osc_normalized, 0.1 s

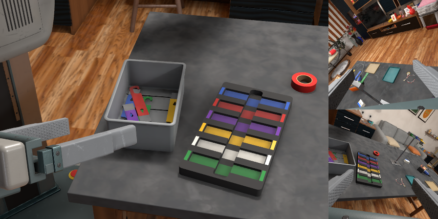R 616 -67 291, -11 94 -32, 90 24 38, 128. L 473 441 450, 94 1 -34, -15 -89 -43, 128. Camera 1078 -298 738, -62 47 -63, 62 79 -1

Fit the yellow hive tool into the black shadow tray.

[-0.010, 0.008, -0.006, 0.000, 0.000, 0.000, -1.00, 0.000, 0.000, 0.000, 0.000, 0.000, 0.000, -1.00]
